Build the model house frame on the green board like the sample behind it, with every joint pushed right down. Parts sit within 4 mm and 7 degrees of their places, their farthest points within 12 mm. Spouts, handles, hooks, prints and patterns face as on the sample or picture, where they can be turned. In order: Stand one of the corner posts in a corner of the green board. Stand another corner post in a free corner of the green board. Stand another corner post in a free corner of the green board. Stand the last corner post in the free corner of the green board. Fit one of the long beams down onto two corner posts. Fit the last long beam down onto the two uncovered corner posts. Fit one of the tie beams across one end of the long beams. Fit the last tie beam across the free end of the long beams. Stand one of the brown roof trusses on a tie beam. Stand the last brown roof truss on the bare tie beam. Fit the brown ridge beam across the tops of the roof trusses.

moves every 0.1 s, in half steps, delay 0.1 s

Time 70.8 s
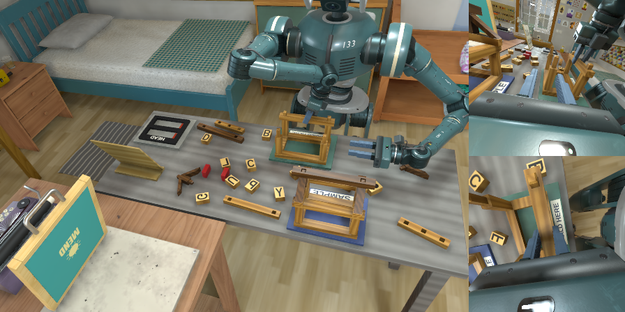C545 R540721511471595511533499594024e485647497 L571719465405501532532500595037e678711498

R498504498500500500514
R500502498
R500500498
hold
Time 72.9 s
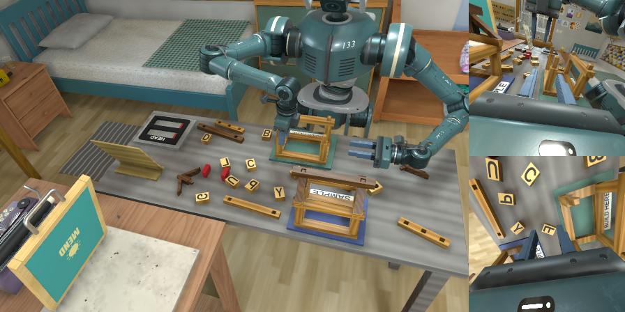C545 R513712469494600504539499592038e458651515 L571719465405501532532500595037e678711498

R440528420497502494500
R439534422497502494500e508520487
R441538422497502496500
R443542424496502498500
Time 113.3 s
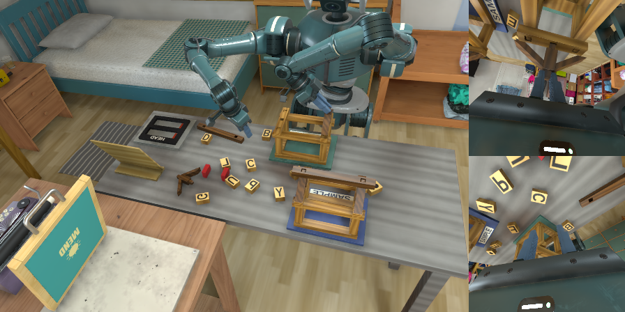C545 R483708484525595519440500580039e442655544 L557696490567571478532500595011e579620475

hold
L500502500
hold
L500502500
L500510500
L502518500500500502500
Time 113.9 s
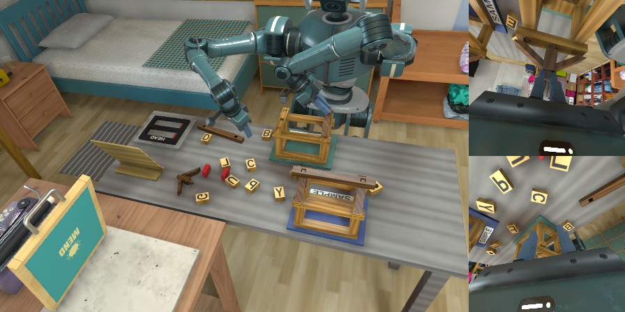C545 R483708484525595519440500580039e442655544 L557697490567571478532500595011e579620475

L502522498501500504500
L502524498
L502524500502500502500
L502530500
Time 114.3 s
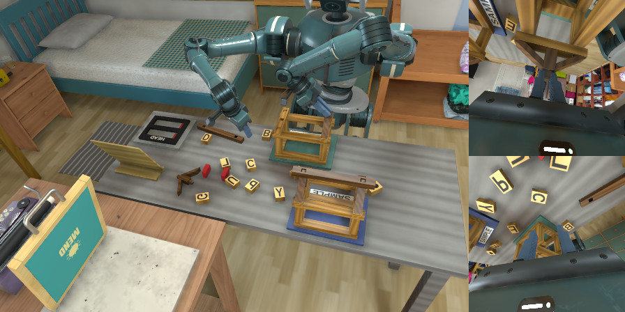C545 R483708484525595519440500580039e442654544 L557699490567571477532500595011e578621475

L504532499
hold
hold
L502516498503500504500
L500504498502500502500
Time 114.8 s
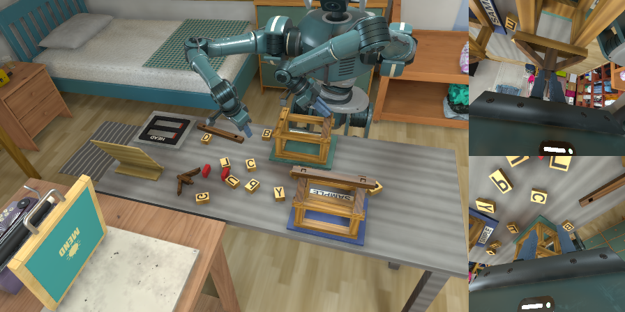C545 R483708484525595519440500580039e442655544 L557699490567570477531501595011e578622475

L500500500
L500500500502500502514
hold
L500500500500502500500
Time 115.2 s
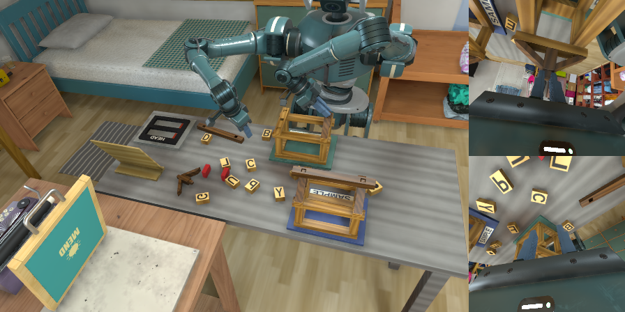C545 R483708484525595519440500580039e442655544 L557699490567571478531500595018e578621475

hold
L500500500500500500500
hold
hold
R486496498500506502500 L494488501
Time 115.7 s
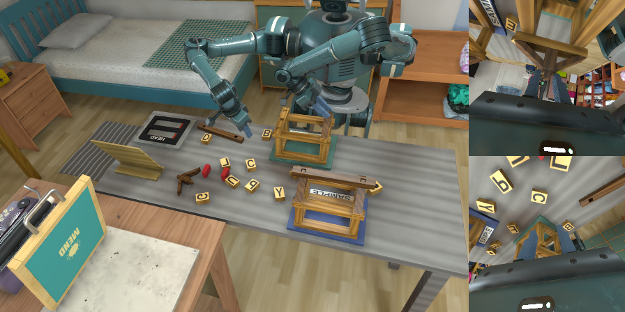C545 R483708484525595519440500580039e442655544 L557699490567571477532500595025e578621475

R471490494498516504500 L486472502500498500500
R449488489497526506500 L478454499502494502500
R431492487497532508500 L477444491501490506500e517476508
R417504485495540509500 L490452466502478512500
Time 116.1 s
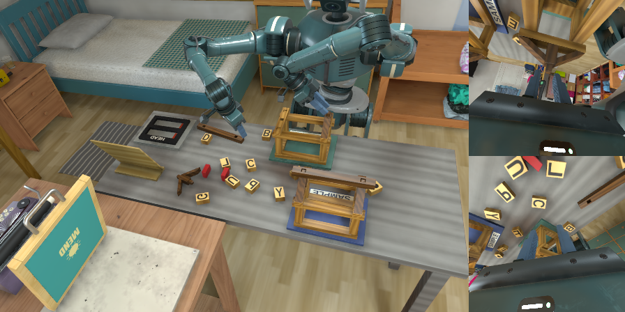C545 R475706482525596514452500588039e441654548 L554692489566572480529500596025e580618476

R407518484495546511487 L505468442504464519500
R406534482496546512500 L512484425503456525500
R405544484498546512500 L514496421501456524500
R407548486498546512500 L514502423499458524500
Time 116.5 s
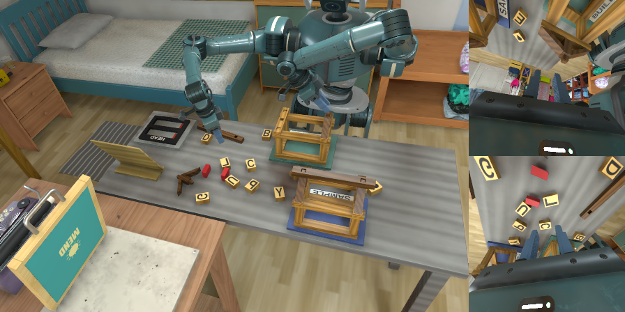C545 R455711478520598503484500599026e439657552 L554686476557582499502500600025e595616468

R409550486500544514500e501508496 L512506425497458524500
R409552486500542514500e502506486 L511510431495462522500
R409550484500544512500 L510512441496470518500
R409552488502544512500 L506510454496478512500
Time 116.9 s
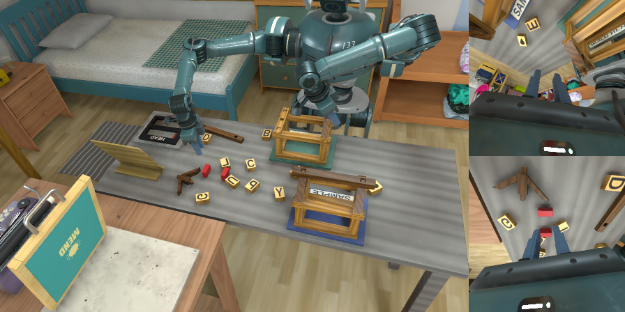C545 R435722475511599498518500598026e440659550 L557687461541590512472500596025e607619462

R411552489504542513500 L503506464497486508500e515502494
R423550490503536510500 L501502476498494504500
R441546490503530508500 L502498488
R463540493501520506500 L501498496500500500500
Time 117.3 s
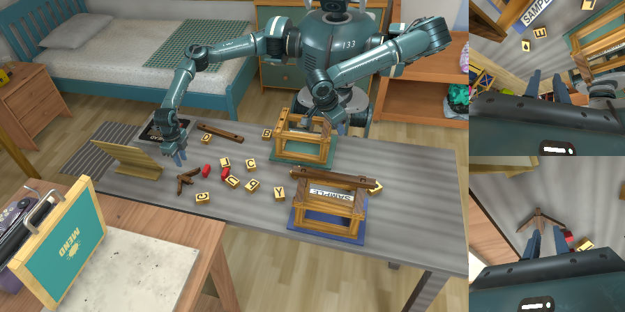C545 R417733473503600499546499589026e442664541 L558688454535592514463500593025e609619461

R480534495499510504500
R492522499
R498512498500502500500
R498506498
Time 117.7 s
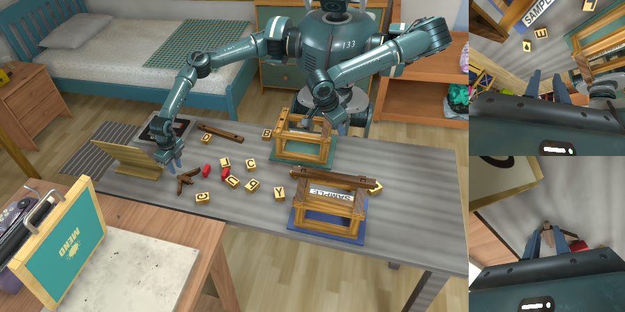C545 R413740472501600500553500585026e443666539 L558688454535592514463500593025e610619461

hold
hold
R502500500
hold
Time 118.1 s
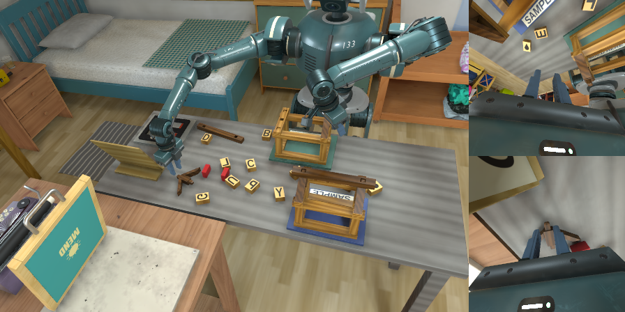C545 R413740472501600500553500585026e443667538 L558688454535592514463500593025e609619461

hold
R500512500
R500524500500498500500
R502532500
R502536500
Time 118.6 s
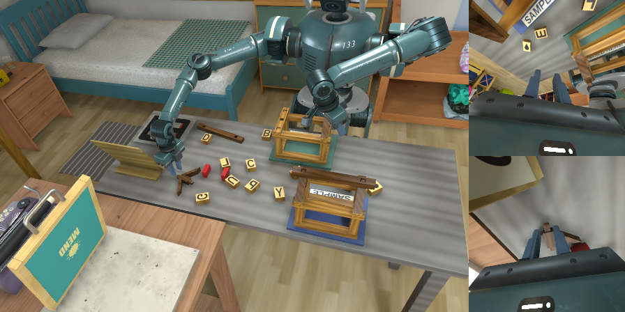C545 R413744472501600500552500585026e443669538 L558688454535592514464500593025e610619461

R500534500
R500526500
R500516500
R500510500
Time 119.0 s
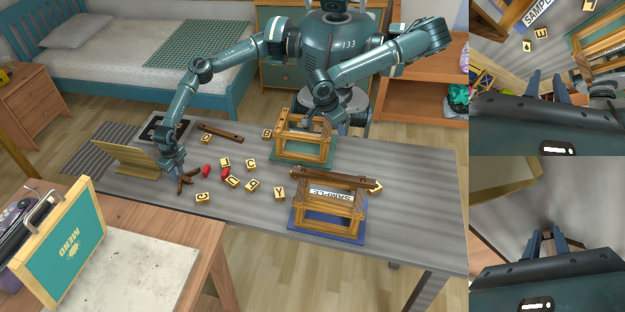C545 R413750472501600500552500585026e444671536 L558688454535592514464500593025e609619461

R500506500
hold
hold
hold
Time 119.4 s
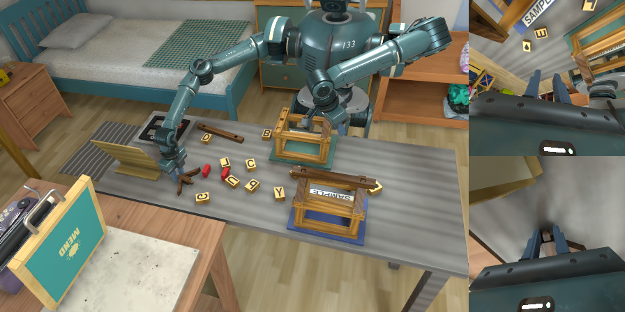C545 R413751472501600500552500585026e444672536 L558688454535592514463500593025e609619461

hold
R500500500500500500474
hold
hold
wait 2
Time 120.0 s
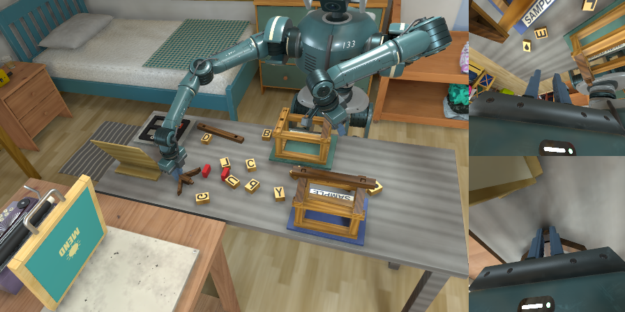C545 R413751472501600500552500585011e444672536 L558688454535592514463500593025e609619461

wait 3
R502484500502502502500
R506468503502506502500
R515450506503516506500
R528442514509526511500
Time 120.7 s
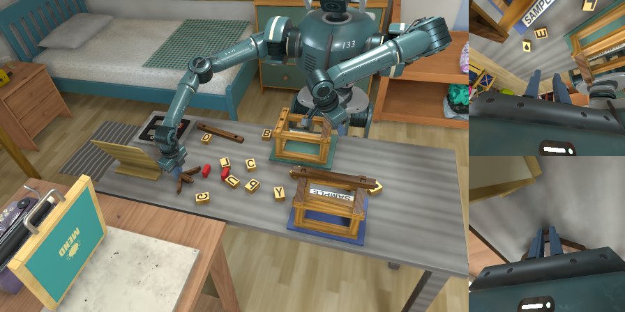C545 R414747473499600501555500583011e443668539 L558688454535592514463500593025e609619461

R542440519514536514500
R552448523518546516500
R555456525520550517500
R559460528520550517500e506470487
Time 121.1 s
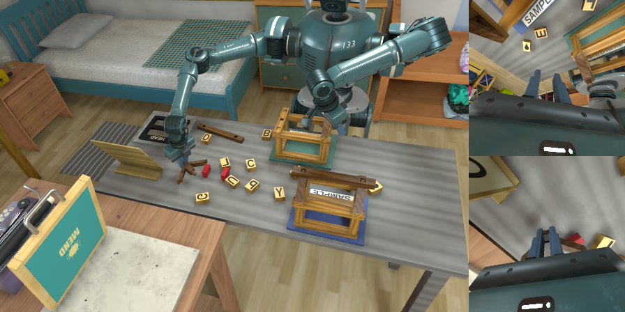C545 R424735477490599513577500564011e442661541 L558688454535592514463500593025e609619461

R565460529523550513500e509474479
R571460529525550511500e511478475
R575460530525550507500
R579460532526550505500
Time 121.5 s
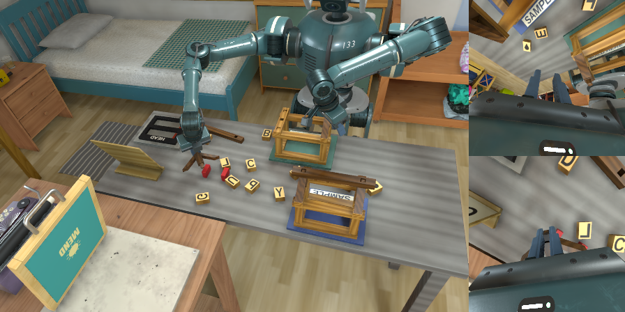C545 R438726484488593534595500531011e444655537 L558688454535592514463500593025e609619461

R581458533526548503500
R583458531526548501500
R585458529526548499500e510482487
R587456529527548495500e511470489
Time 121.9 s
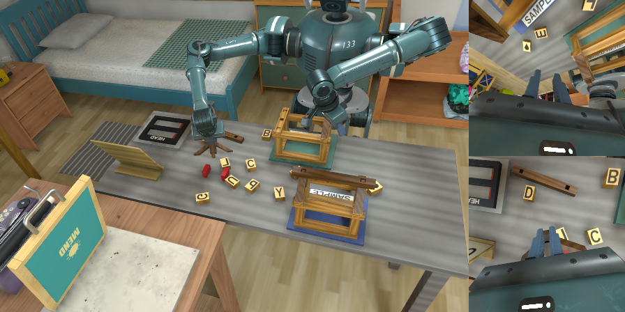C545 R455717491502584554600500496011e446652534 L558688454536592514464500593025e609619461

R589456530525550493500
R591456528523550491500
R591456526524548489500 L500500500
R591456526522548487500
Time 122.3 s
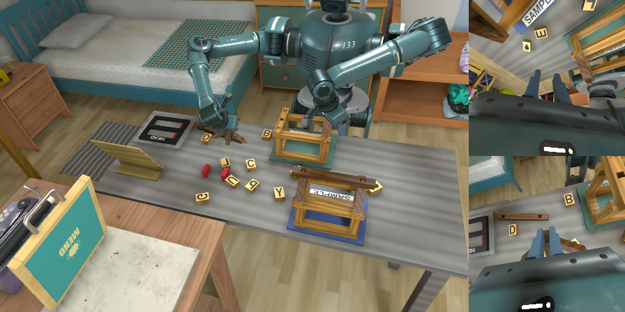C545 R474707498527572564592501461011e446649535 L558688454535592514464500593025e610619461

R590458524522550485500
R588458521520550482500
R587460517519550480500
R583460517517552478500
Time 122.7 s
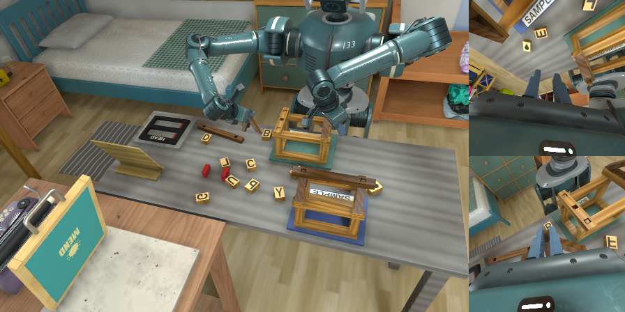C545 R494698503556558560573501431011e443650542 L558688454535592514463500593025e610619461

R577462514515552476500
R571466509513552474500
R564470504512552473500
R554472501510552473500
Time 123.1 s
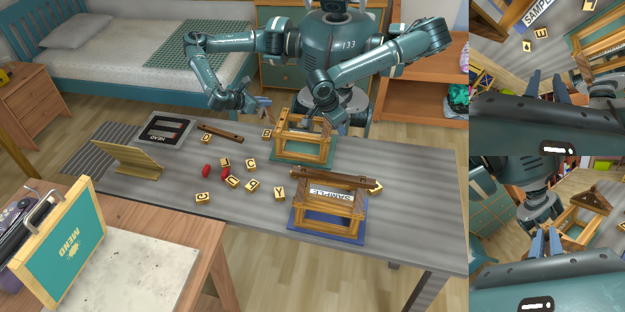C545 R510690507583540539542501409011e439654556 L558688454535592514463500593025e610619461

R542478499506552472500
R531486496504552472500
R517496490502552472500
R508502487500550472500
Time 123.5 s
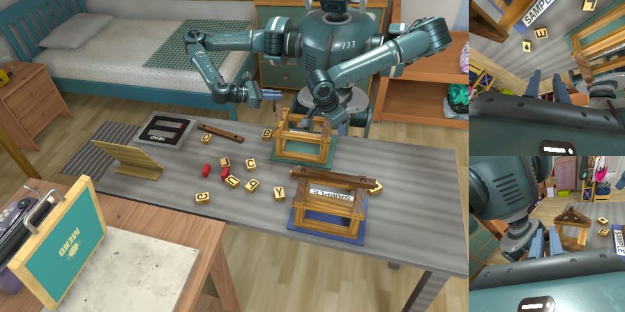C545 R519686507598520506506501400011e438661574 L558688454535592514463500593025e610619461

R504508488497544475500
R501512492496538481500
R501518494498528486500
R501522496497518492500
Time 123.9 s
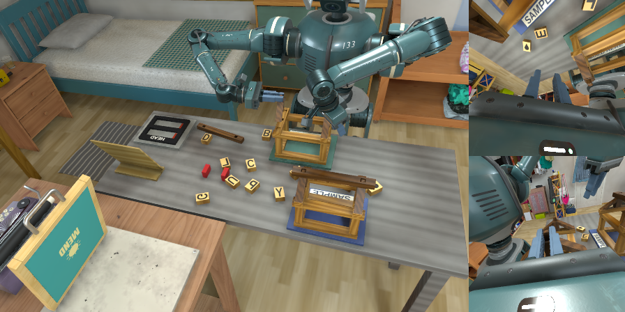C545 R519688504597503475475501403011e441666586 L558688454535592514463500593025e610619461

R499518496499510496500
R500512500
R500506500
R500502500
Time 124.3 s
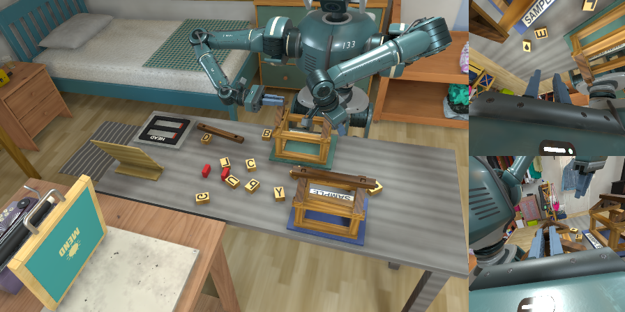C545 R519691504595500468468501405011e441666587 L558688454535592514463500593025e610619461

hold
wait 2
R500504498
R500510498498500500500
R500514500
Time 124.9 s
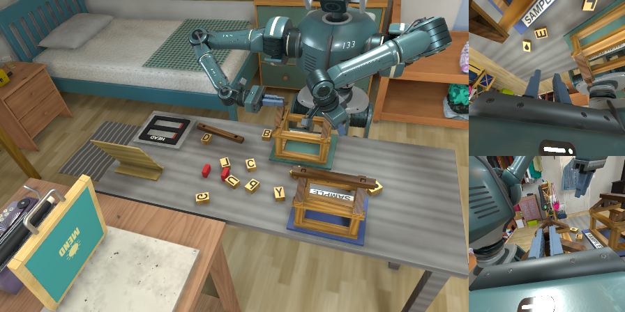C545 R519692504595500469469501405011e440666586 L558688454535592514464500593025e610619461

R500514500
R500512500
R500512500
hold
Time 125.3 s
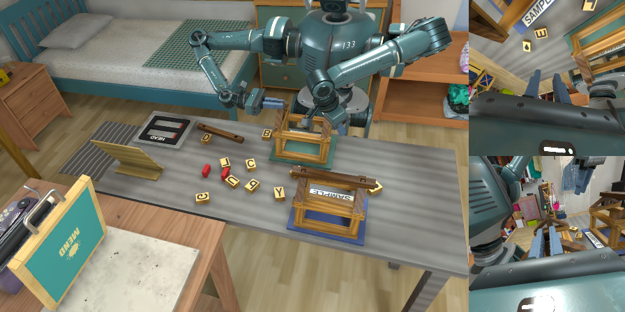C545 R519695504595499469469500405011e440667585 L558688454535592514464500593025e610619461

hold
hold
R500510500502500502500
R498520500501502504500
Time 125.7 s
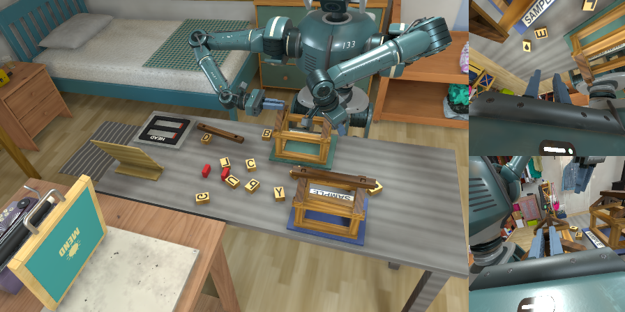C545 R519696504595500469469501405011e440667585 L558688454535592514464500593025e610619461

R498524498501502504500
R496526498
R494526497501500504500
R494530497503502506500
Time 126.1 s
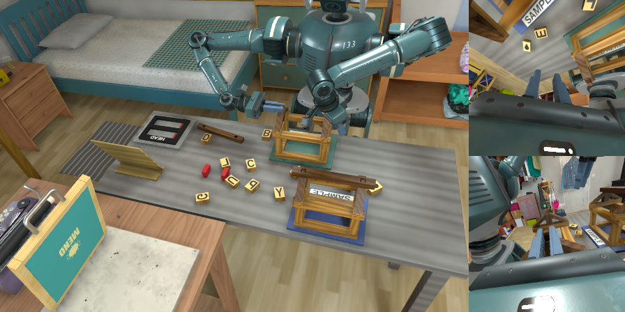C545 R519698504595500468468501405011e440667583 L558688454535593514463500593025e610619461

R496532498503502508500
hold
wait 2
R498516498501500504500
R500504500500500502500
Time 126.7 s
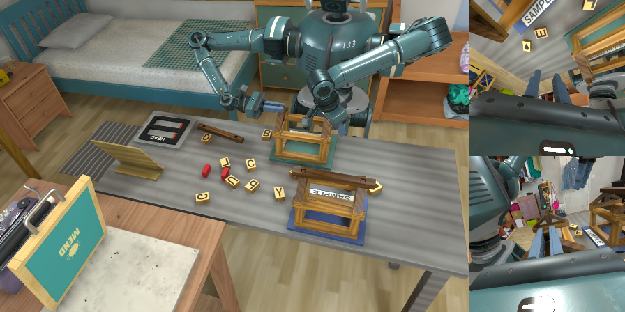C545 R519698504595499468468501405011e440667583 L558688454535592514464500593025e610619461

R500500500
R500500500500500500514
hold
hold
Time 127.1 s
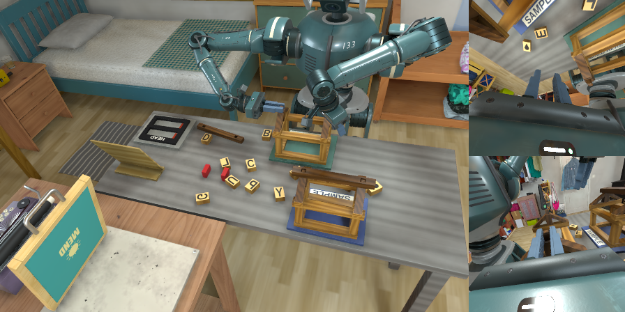C545 R519698504595499468468501405022e440667584 L558688454535592514464500593025e610619461

hold
hold
hold
R487492504500500502500 L500496500
R470482510502500502500 L500490500
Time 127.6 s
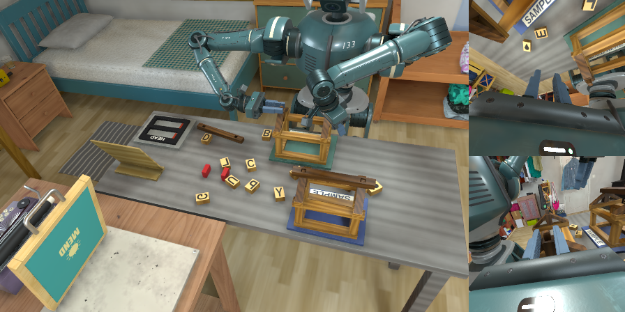C545 R518698504595500468468500405025e440667585 L558688454536592514464500593025e610619461

R449476518503502508500 L495484505
R434472524506502517500 L493488507
R428480529510504532500 L493502505
R425496533516506544513 L498516502
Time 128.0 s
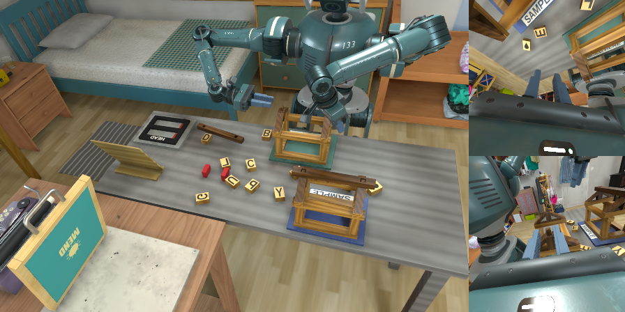C545 R505693509593515467466500406025e446667600 L557686455535592514464500593025e609619461

R425518533522508551500 L504516499
R425540531523510553500 L507510493
R427556531523508553500e517502526 L507504493
R427566533523508553500
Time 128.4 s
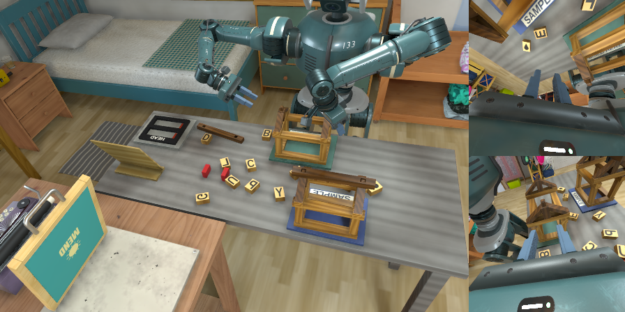C545 R489700516577554467460501408038e451667609 L558688454535592514463500593025e610620460

R425570533523508553500 L500500498
R427574535524508551500
R427574535526508552500 L500500500
R425572535528506552500
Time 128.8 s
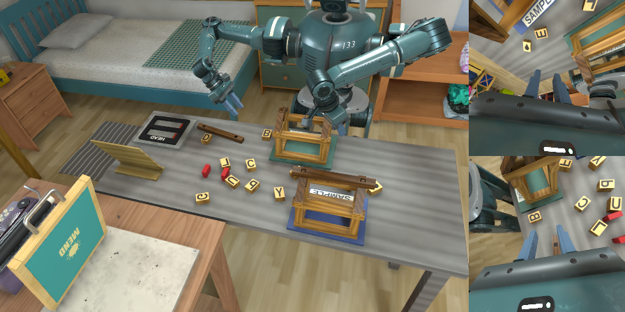C545 R473716523547585475454500411038e453665612 L558688453535592514463500593025e610620460

R423568536528506552500e493496493
R425564537528508550500e491498489
R435560532525508543500e488494484
R446554525520506535500e486496484
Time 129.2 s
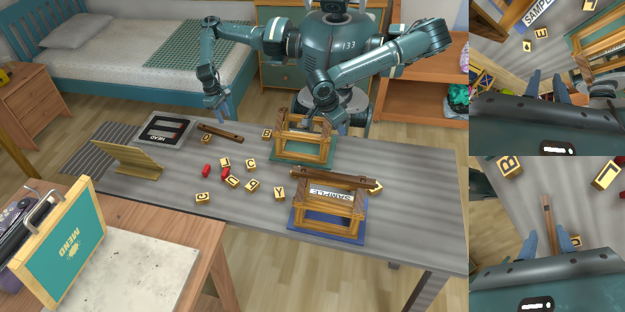C545 R457730531513599492449500414038e451664609 L558688454535592514464500593025e610620461

R463548517513502524500
R478538511508502515500
R491526505
R498514502502500502500
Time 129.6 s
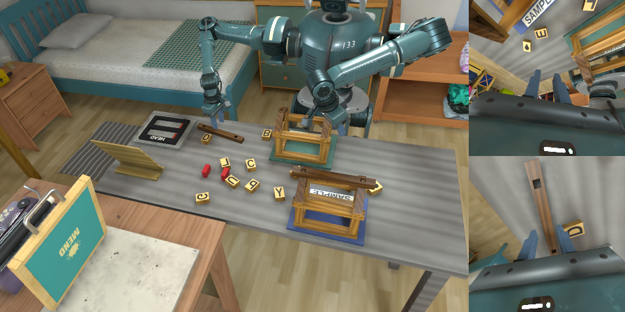C545 R452738533501600499447500415038e449664606 L558688454535592514463500593025e610619460

R500506500
R500502500
hold
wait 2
R500512500
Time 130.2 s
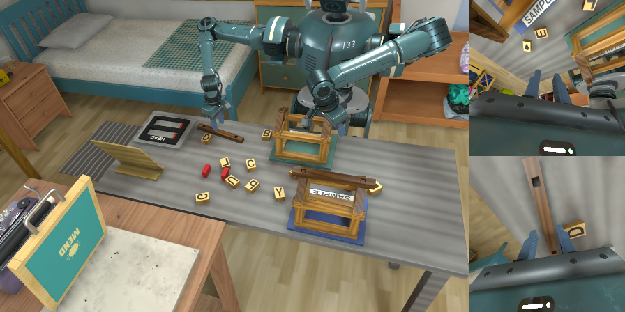C545 R452739534501600500448500415038e449664606 L558688454535592514463500593025e610619460

R498526500
R498534500
R498538500
R500534502
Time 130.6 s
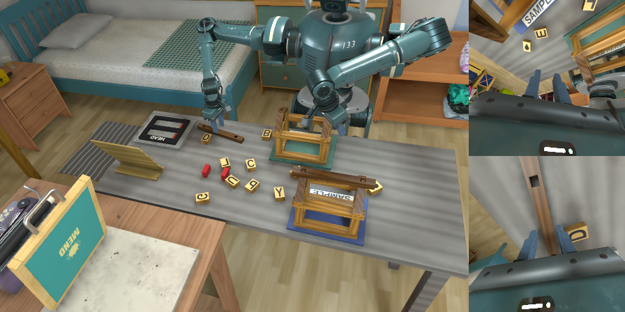C545 R451745534501600500448500415038e448664604 L558688454535592514463500593025e610619460

R500526500
R500518500
R500512500
hold
